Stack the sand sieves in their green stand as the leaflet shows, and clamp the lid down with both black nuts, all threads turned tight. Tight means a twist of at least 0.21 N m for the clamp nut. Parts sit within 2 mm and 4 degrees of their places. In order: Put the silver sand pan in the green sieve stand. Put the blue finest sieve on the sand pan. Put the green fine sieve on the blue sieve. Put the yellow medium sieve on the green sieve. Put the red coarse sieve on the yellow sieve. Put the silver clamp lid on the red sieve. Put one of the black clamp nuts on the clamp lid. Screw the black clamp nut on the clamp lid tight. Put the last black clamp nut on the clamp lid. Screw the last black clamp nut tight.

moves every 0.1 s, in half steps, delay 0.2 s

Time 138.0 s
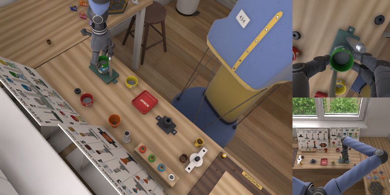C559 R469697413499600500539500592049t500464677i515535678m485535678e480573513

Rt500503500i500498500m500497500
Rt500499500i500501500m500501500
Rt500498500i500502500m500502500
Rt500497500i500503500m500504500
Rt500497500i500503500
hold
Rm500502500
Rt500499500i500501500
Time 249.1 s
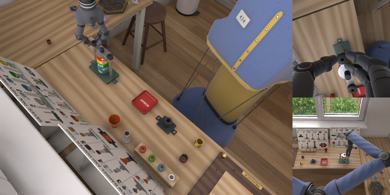C559 R460676423499600500598501519016t500480676i515519678m485519678e486566525

R504498502500596500500
R504498502500594500500e498514506
R504498502500594500500
R504498500502594500500
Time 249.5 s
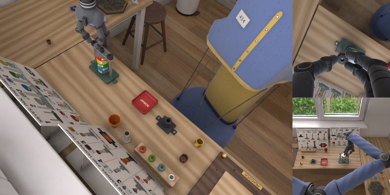C559 R460676423500600500590500456016t500480676i515519678m485519678e485568526

R506498500502594500500e496512502
R506498500500594500500
R506498500500594502500e498514506
R504498498500594500500
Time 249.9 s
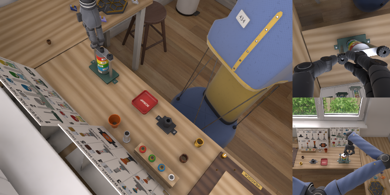C559 R460676423500600500538500408016t500480676i515519678m485519678e485571526

R504498498500592500500e498502496
R504498498502590500500e500494498
R504498498502590502500
R504498498500592502500e498512504
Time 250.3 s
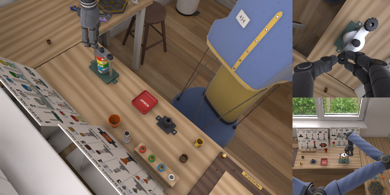C559 R460676423500600500460500408016t500480676i515519678m485519678e485571526

R504498498500592500500t500508497m500494498
R502498496500588500500t500503499i500497499m500498499e500498500
R502498496500578502500t500499500i500501500m500501500
R504496498500526502500t500498500i500502500m500502500
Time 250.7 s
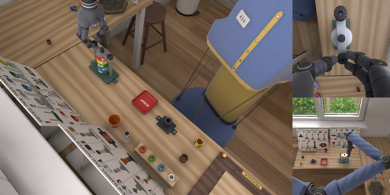C559 R461677423500600500411500455017t500479677i515519678m485519678e484571526

R502498500500460500500t500497500i500504500m500503500e502496502
R502496500500422500500m500503500
R502494500500410500500e504492502
R502492500500406500500
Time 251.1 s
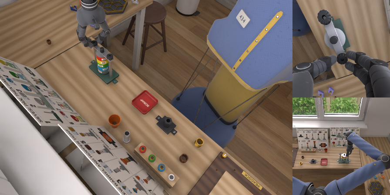C559 R461677423499600501419500442023t500476677i515522678m485522678e485570526

R500494500500404498500e502492498
R500498502500406498500
R500498500500406500500e504490502
R502496500500406500500t500499500
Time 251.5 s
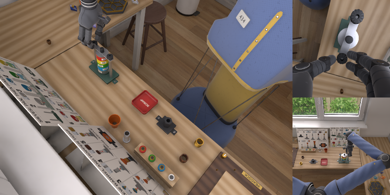C559 R460676423500600500478500403025t500476677i515523678m485523678e485568525

R502496498500406500500e502490498
R500498498500406500500
R500496498500404500500e502492498
R502496498500404500500
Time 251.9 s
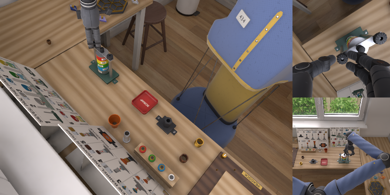C559 R460676423500600500540500408025t500475677i515523678m485523678e486565525

R502496496500406500500e502492496
R502498496500406500500
R502496498500406500500e504488496
R502496498500406500500
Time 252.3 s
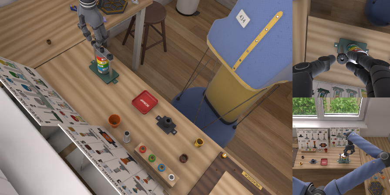C559 R460676423500600500591501459026t500475677i515523678m485523678e487563524

R502496498500406500500e504488496
R504498498500406498500
R504496498500406500500e504486496
R502496498498406500500
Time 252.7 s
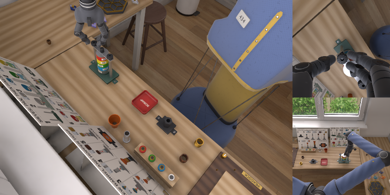C559 R460676423500600501592500538026t500475677i515523678m485523678e488559522

R504496496498406500500
R504498498500406500500e503490492
R504498498500406500500
R504496498500406500500e504486494
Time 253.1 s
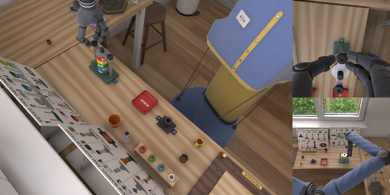C559 R460676422500600500552500586026t500475677i515523678m485523678e489556521

R504496500500406500500
R504498498500406500500e504486494
R506500500500406500500
R504498500500404500500e506488496
